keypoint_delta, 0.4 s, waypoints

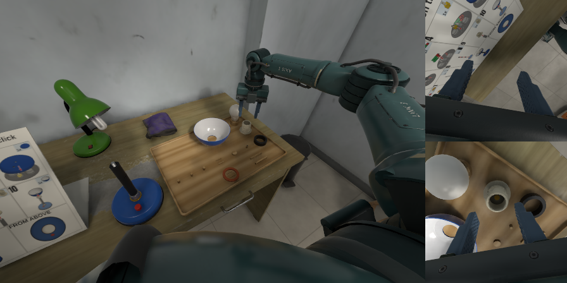R 145 391 553, 0 100 0, 98 0 -22, 52. L -465 200 111, -1 100 1, 80 1 -60, 64. Base. Head -22 45. Camera 501, 0 71 71, 100 0 0

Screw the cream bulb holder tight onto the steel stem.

R503517500498499470498500532 L500500500
